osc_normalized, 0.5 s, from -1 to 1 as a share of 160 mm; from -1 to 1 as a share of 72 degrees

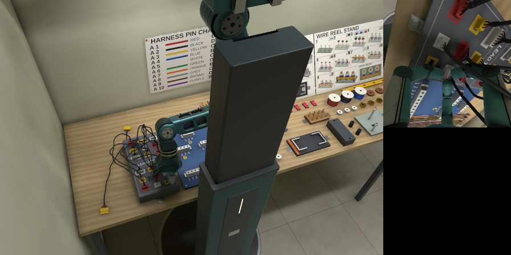R 81 183 836, 26 3 -96, 96 -4 26, 14, tips 0 -15 137, 14 8 137, -13 7 135. Base. Camera -630 386 1924, 61 -26 -75, -38 -93 2

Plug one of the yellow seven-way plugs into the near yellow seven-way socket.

[0.000, -0.008, -0.042, -0.025, 0.005, -0.001, 0.81, 0.000, 0.000, 0.000, 0.000, 0.000, 0.000, -0.006, -0.001, 0.010, 0.000, 0.000, 0.000]
